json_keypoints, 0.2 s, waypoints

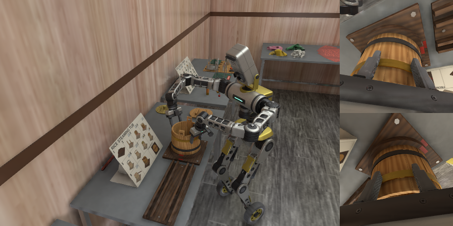R 483 -200 148, -3 31 -95, -100 -8 0, 61. L 466 13 142, 2 -30 -95, 100 9 -1, 62. Base. Camera 1234 1122 1117, -41 -77 -50, -87 49 -4
{"right": {"points": [487.1, -236.8, 261.9, 524.0, -196.1, 147.7, 443.0, -202.9, 148.0]}, "left": {"points": [463.5, 49.6, 256.6, 506.7, 16.7, 142.1, 425.3, 9.7, 142.6]}, "base": [0.0, 0.0, 0.000]}

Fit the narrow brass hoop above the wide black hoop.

{"right": {"points": [486.1, -234.1, 258.6, 522.7, -190.1, 145.7, 442.6, -197.0, 145.7]}, "left": {"points": [460.9, 46.0, 257.0, 504.1, 8.6, 144.2, 424.3, 2.3, 144.1]}}
